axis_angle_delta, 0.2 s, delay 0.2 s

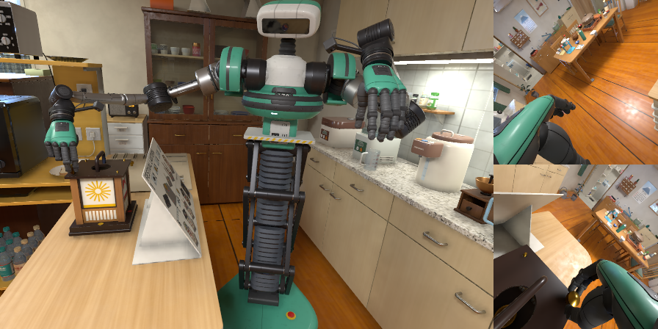R 410 -621 1067, 0 -1 -100, 84 54 -1, 19, tips 15 27 124, 23 61 125, 6 61 125, -10 43 56, -22 42 51. L 535 167 1268, 0 0 -100, -100 0 0, 96, tips 15 12 123, 21 -106 124, 4 -106 125, -13 -107 122, -28 -104 102. Base. Camera 1145 -35 1367, -95 -8 -32, -10 99 6

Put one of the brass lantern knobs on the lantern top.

right position: 0.1 0.1 -0.1; rotation: 0.02 -0.01 -1.00 21.3; gripper: 0.4; thumb: 0.0 1.1 -0.3; index: 0.0 -0.4 -0.2; middle: 0.0 -0.6 -0.2; ring: 0.0 0.0 0.0; little: 0.1 -0.1 0.1
left position: 0.0 0.0 0.0
base: 0.0 0.0 0.0
